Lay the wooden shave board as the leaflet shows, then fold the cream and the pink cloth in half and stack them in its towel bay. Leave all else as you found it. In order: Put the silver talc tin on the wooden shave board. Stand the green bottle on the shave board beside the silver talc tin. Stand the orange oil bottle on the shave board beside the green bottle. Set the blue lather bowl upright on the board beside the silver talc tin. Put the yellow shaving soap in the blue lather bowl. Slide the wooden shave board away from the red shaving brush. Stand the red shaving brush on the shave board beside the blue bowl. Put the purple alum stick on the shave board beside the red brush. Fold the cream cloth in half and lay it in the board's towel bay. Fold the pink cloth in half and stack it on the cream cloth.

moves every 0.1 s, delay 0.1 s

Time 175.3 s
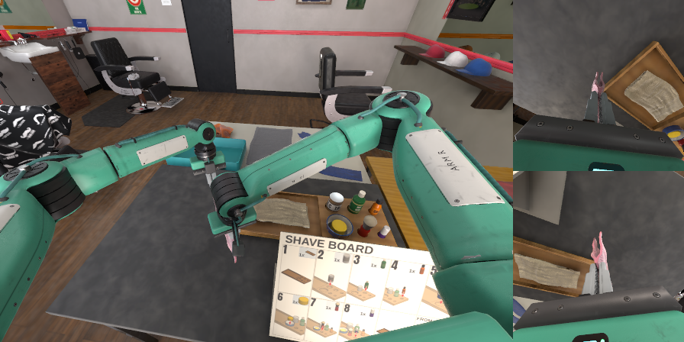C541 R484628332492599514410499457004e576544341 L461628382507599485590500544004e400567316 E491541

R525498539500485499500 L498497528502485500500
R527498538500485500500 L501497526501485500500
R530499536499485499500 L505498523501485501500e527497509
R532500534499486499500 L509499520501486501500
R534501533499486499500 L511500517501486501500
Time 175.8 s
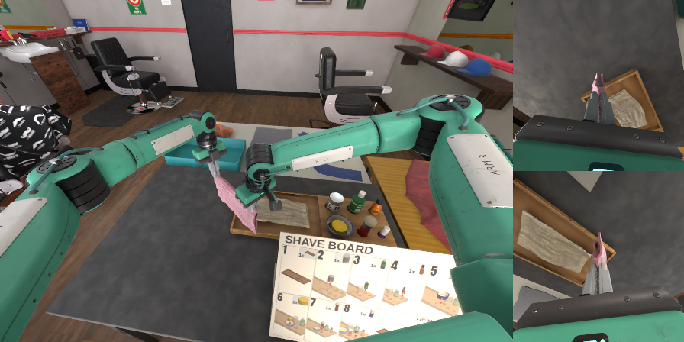C541 R499627354488599512425500433004e595545336 L463627395511599487575500567004e411567320 E491541

R535502532499485499500e525503490 L513501515501485501500
R536502531500485499500 L515501513501485501500
R537502530500486499500 L517501511501486501500
R538503528499486499500 L519502508501486501500
R540504527499486499500 L521502505501485501500
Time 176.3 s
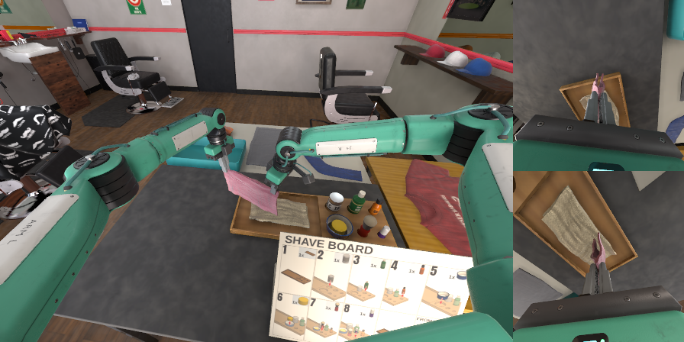C541 R519627373485598509446499416004e609548330 L473628402514599490554501584004e425568323 E491541

R541505527500485499500 L523503503501485501500
R541504526500485498500 L524504502501485501500
R541505526499485498500 L525504500501485501500
R540506525499485499500e508506495 L526504498501485501500
R538506523500486499500 L526506497501486501500
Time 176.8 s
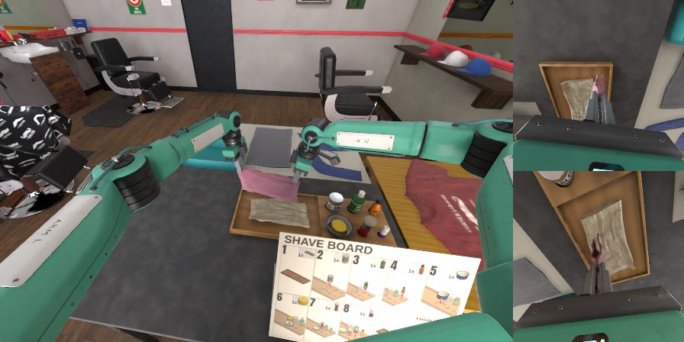C541 R540630388483598504472499404004e618552325 L488630404516599495528500596004e435569323 E491541

R533506519500488498500 L523506496500488501500
R525507514500491498500 L516506496500490501500
R516506509500494498500 L509505496501493501500e510499500
R508503504500497498500 L502503496e506499501
R503501500
